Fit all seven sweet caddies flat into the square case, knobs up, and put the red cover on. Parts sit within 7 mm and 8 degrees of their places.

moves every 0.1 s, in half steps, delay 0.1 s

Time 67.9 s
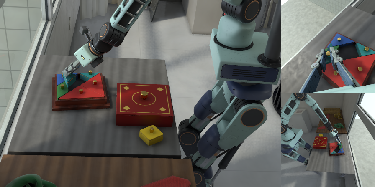C534 R445704583444574537555500583013e536582561

R508502520500516500500
R505500509
hold
hold
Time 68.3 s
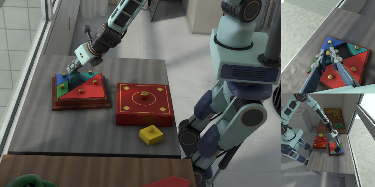C534 R447705588450574544566500575013e534582563

R500500500
hold
R498506501
R496512501
R496518501
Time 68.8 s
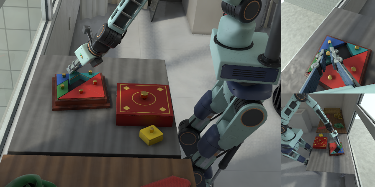C534 R446706588450574544566500575013e534583563

R498522499
R498522499
R499522498498502501500
R500526500
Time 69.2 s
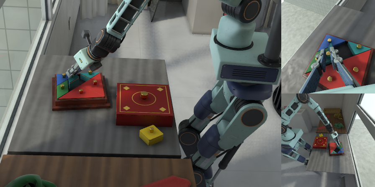C534 R446711588450574544566500575013e532586562

R499528498
R499528496
R498524492
R499520496
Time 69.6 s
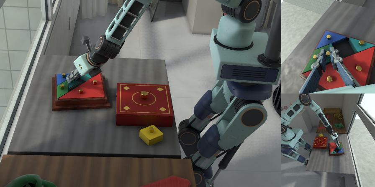C534 R446717588450575544567500575013e530591560

R499514498
hold
hold
hold
R500500500500500500519
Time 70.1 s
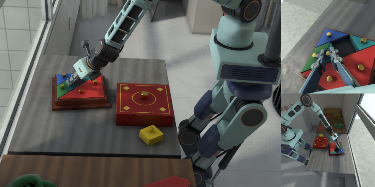C534 R445719587450575544566501575013e529594558

hold
hold
hold
hold
